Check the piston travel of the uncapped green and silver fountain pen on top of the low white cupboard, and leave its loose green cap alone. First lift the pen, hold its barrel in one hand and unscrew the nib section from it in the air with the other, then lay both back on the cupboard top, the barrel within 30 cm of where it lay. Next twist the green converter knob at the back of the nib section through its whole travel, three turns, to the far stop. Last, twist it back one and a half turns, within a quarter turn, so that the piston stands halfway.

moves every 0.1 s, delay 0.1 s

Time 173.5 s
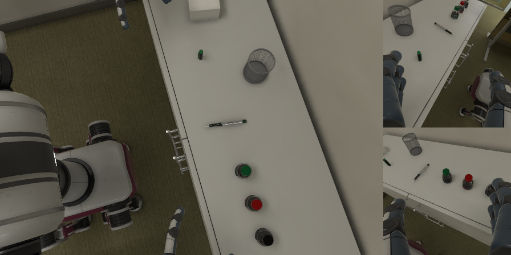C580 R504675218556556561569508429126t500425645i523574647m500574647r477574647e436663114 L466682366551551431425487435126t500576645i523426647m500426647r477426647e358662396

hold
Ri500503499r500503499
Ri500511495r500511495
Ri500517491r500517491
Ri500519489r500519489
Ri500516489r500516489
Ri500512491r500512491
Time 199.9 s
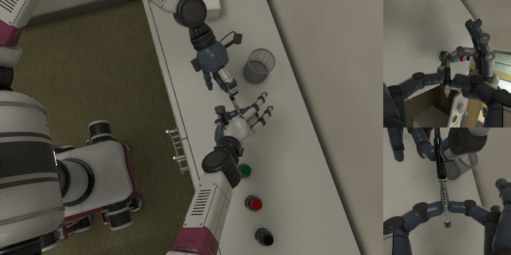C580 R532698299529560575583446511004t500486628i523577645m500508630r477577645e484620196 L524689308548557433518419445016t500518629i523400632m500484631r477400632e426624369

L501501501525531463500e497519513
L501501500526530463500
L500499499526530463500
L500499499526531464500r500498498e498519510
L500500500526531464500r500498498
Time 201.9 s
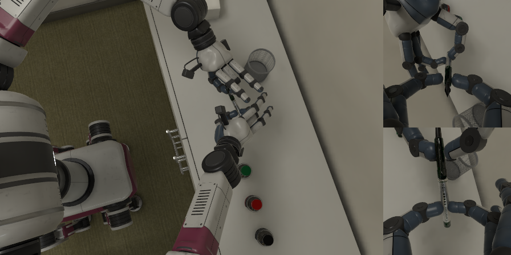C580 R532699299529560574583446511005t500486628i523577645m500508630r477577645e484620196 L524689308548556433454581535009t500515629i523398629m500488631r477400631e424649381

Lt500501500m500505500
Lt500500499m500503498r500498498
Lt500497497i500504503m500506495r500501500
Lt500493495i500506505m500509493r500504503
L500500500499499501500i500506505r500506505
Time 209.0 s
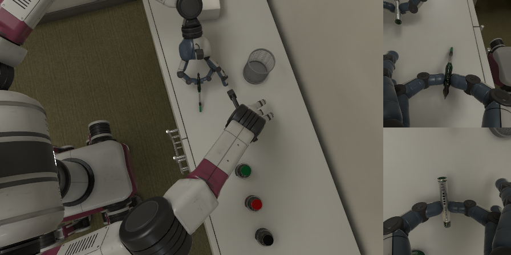C580 R539722296517596522585475547006t500485629i523577645m500508630r477577645e483633227 L503719326515568429402503481005t500513628i523422645m500490631r477413641e422649382

R502519501492500501500e500522513 L500512505524497500500
R501514500494500501500 L500511503524497500500m500506497
R500507500 L499510503524497499500e515464472
L499510503523498499500e518466466
L500509502521499499500
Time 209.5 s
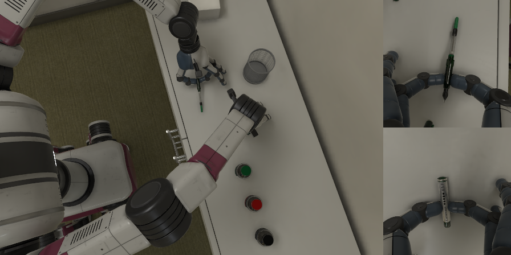C580 R540730295514599509585483550006t500485629i523577645m500508630r477577645e483643235 L503725329519591464403512478004t500512628i523422645m500491631r477413641e427631372

L500508501519500500500
L500506501517500502500
L500505501515500502500
L500503500511500502500
L500502500507500501500
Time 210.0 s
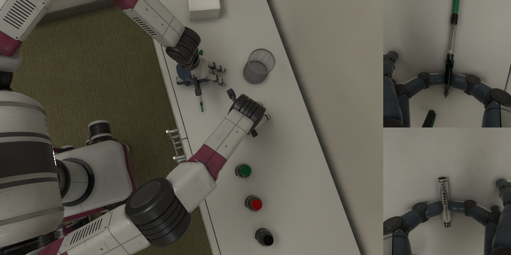C580 R540730295515599509585483550006t500485628i523577645m500509630r477577645e483642235 L503730331518598496403517483004t500512628i523422645m500491630r477413641e437618352

L500501500504500501500t500498500i500498499m500504498r500499499
L500500500t500499500i500494497m500503498r500497498
Li500491496r500496497
Li500491496
Rt500503499m500496498 Li500496498m500502499
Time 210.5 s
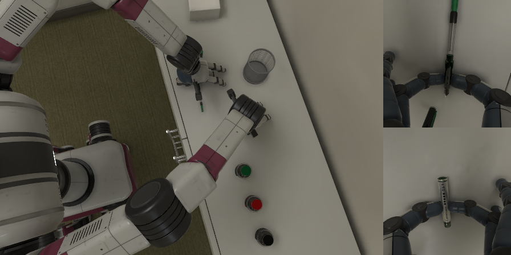C580 R540730295515599509585483550006t500485629i523577645m500509630r477577645e483642235 L503730331517599503403517484004t500513628i523417643m500491630r477410639e439617346

R500501500499500501500t500501500m500499500 L500500499500500502500t500499500i500503501m500501500r500501501
R500500500498500503500t500499500m500501500 L500500499499500504500t500501500m500499500
R501500501497500505500t500497500m500502500 L501501500499500506500t500502500i500505502m500498500
R500497501496500507500t500496500m500503499 L501500501499500507500t500504500m500497500
R499485500496499507500t500495500m500504499 L501498499499500508500t500505500m500496500
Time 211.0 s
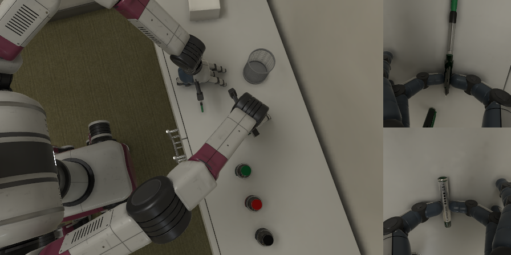C580 R540730295511599506585487551009t500484629i523577645m500510631r477577645e483646236 L503730331512599502402512484007t500514629i523417642m500489631r477410639e440619348

R498474500496500507500t500491501i500506497m500511500r500506497 L500499496498500508500t500510501i500491495m500490500r500494496
R494466501501502506500t500493500i500517490r500517490 L500500494499500506500t500508500i500489494r500493495
R488468502506504506500t500496500i500520489m500508501r500520489 L501502493499500504500i500486491r500493495
R484468501510506505500i500516490r500516490 L502502494500500502500i500487490r500494495
R480471502513507505500i500510493r500510493 L501503496i500488490
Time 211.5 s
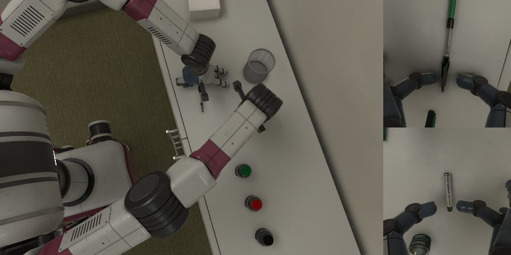C580 R537717296500600506587497549028t500476629i523592637m500521630r477592637e482643237 L503729329501600500401501483026t500523629i523406636m500479631r477404635e442623348

R479471502514507504500i500505496r500505496 L500503498i500495495
R480474501513507504500 Li500499499r500497497
R483478502511506504500i500501499r500501499 Lr500496497
R486483502509505503500 Lr500498498
R492490501e501493486 Lr500493493
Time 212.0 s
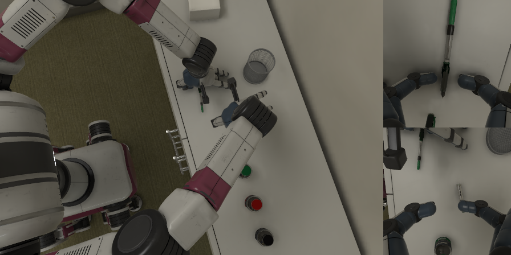C580 R527702297495596529593494536030t500476629i523602630m500523631r477602630e482625221 L503730327501600500401501483028t500524628i523397628m500479631r477402633e443623347

Ri500502498r500502498 L500501500m500499500r500493493
R500501500500500501500i500502498 Lr500492492
Lr500495494
Rr500502498 Lr500497497
Rt500494506i500499501m500506506r500498501 Lr500498498
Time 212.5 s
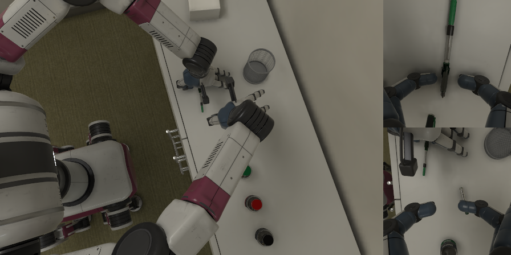C580 R525700298494594533594494534030t500476629i523601631m500523631r477601631e483623217 L503730327501600500401501484028t500524628i523397629m500479630r477399630e443623347

Rt500481514i500491507m500522514r500490507 Lr500498498
Rt500463517i500480513m500539516r500481512 Lt500499501r500498498
Rt500459511i500480512m500542509r500484510
Ri500482509r500486506 Lm500498501
Rt500481498m500514498 Lm500499501
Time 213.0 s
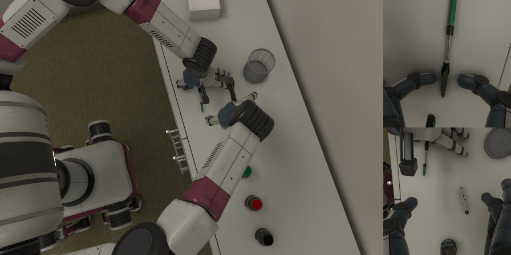C580 R525700298494594533594494534111t500438647i523582644m500566648r477578646e483623217 L503730327500600500401500484028t500523629i523397629m500478630r477400631e443623347

hold
hold
Rt500497499 L503501497500501500500m500499500
L505500494500502500500m500499500
Lt500501500
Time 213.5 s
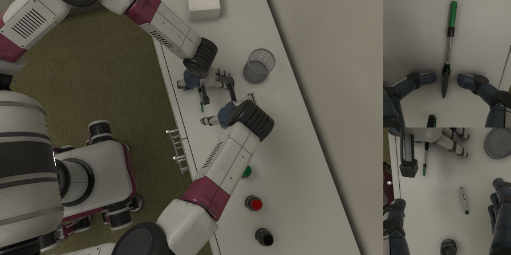C580 R525700298494594533594494534126t500425645i523574647m500574646r477574647e483623217 L504730327500600500401500485028t500523629i523397629m500478631r477400632e443624346

Lm500501500
Lm500501500
hold
Rt500505500i500496500m500495500r500496500 Lt500496500m500504500
R498499500502501500500t500513500i500488500m500487500r500488500 L500502500t500495500m500505500
R496498500504502501500t500512500m500488500r500488500 L500503500m500505500
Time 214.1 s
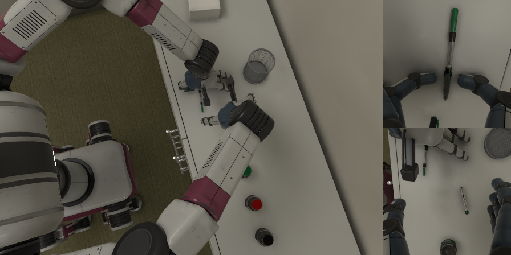C580 R525700298494594533594494534126t500427645i523571647m500571647r477571647e483623217 L504730326500600500401501485025t500522629i523397629m500480631r477400632e444624346

R494497500505503502500t500510500i500490500m500489500r500489500 Lt500497500m500505500
R494498501506503502500t500507500i500490500m500489500r500489500 Lt500497500m500505500
R492497501506503502500t500506500i500489500m500488500r500489500 Lm500505500
R491496501507504502500t500506500i500490500m500488500r500489500 Lt500497500m500505500
R491496501507504502500t500507500i500490500m500488500r500489500 Lt500497500m500504500
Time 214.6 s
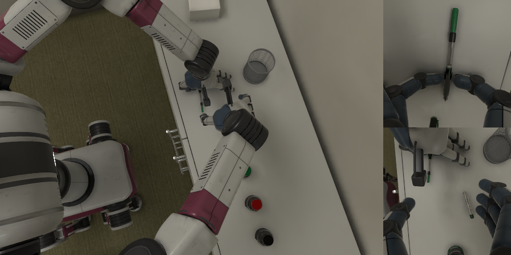C580 R521698298494590543596493528093t500441645i523553647m500551647r477552647e483621211 L504730326501600500401501485013t500518628i523397629m500487630r477400631e444624346

R491496501507504502500t500508500i500489500m500488500r500489500 Lt500496501m500504501
R491496501507504502500t500509500i500489500m500488500r500489500 Lt500496501m500504501
R491496501507503502500t500510500i500489500m500488500r500489500 Lt500500499i500501501m500502499
R491497501507503502500t500510500i500488500m500488500r500488500 Lt500498498i500505504m500506496r500500499
R491497501507504502500t500510500i500488500m500488500r500488500 L500500500t500495496i500506505m500511493r500503503
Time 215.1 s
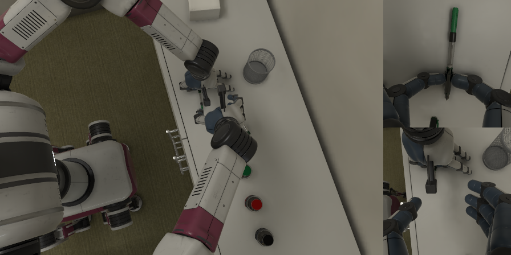C580 R516696299495584554598493520064t500452646i523537647m500533647r477536647e483619203 L504730326501600500401501485007t500515628i523398629m500491630r477400632e444624345

R491496500508504502500t500510500i500487500m500488500r500487500 L499489500498500498500t500494496i500506505m500511493r500506505
R491496500508504502500t500511499i500487499m500487499r500487499 L499477500496500496500t500493497i500506505m500509495r500508506e486488513
R490496501507504502500t500512499i500487499m500494499r500489499 L499473501493500492500t500495499i500506505m500504499r500507505e478485522
R490496502507504502500t500512500i500494500m500495500r500494500 L498477502491499489500t500496499i500507505m500503499e476487527
R491497501507504502500t500512500i500495500m500497500r500496500 L499484502489499486500i500507504m500505498r500505503
